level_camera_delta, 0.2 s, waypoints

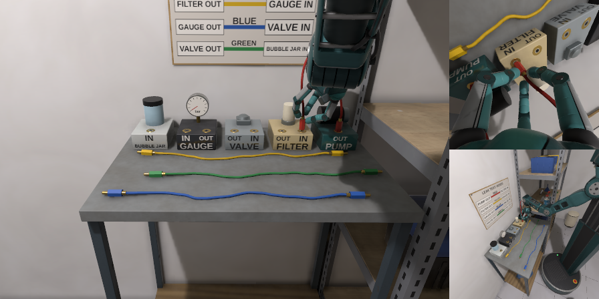R 222 283 786, -32 87 39, -56 -50 66, 19, tips 0 -18 152, 16 9 153, -15 9 153. Base. Camera 384, 0 45 90, 100 0 0

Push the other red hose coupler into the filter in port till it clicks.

R500500500500500500489t500505500i495497500m505497500 B500500500
